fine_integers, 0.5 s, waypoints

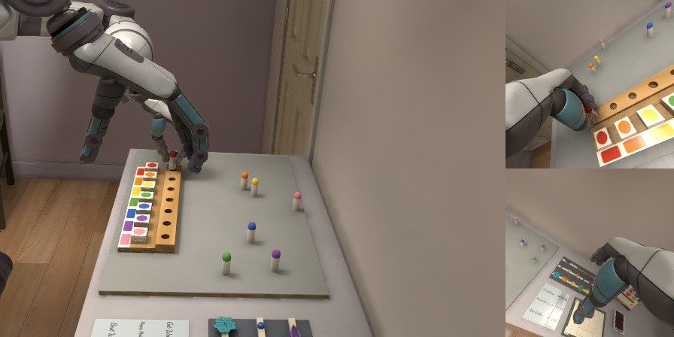R 616 -560 389, 0 0 -100, 100 0 0, 119, tips 21 -14 152, 30 130 154, 6 130 155. L 626 96 77, 0 0 -100, -100 -1 0, 7, tips 22 -43 153, 34 -71 155, 9 -70 155. Base. Camera 691 -1271 722, 10 89 -44, 99 -7 8
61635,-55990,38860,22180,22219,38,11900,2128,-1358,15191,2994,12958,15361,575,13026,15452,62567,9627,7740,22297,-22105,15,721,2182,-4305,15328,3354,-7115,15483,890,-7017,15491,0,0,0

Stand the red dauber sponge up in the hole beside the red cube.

61665,-55924,38865,22222,22214,-1,11900,2125,-1353,15192,2996,12954,15362,572,13022,15453,63109,9679,7213,21807,-21623,-747,0,2188,-5039,15116,3274,-6638,15276,875,-6618,15305,-28,-12,3
